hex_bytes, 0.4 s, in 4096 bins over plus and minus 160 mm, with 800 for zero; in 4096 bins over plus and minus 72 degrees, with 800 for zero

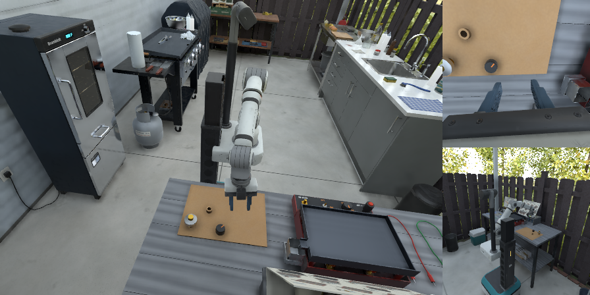R 119 713 535, 9 99 -12, 100 -9 0, 51. Base. Camera 1726, 4 63 78, 100 -7 0

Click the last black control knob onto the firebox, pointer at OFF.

809525AD68678B66E1894800800800
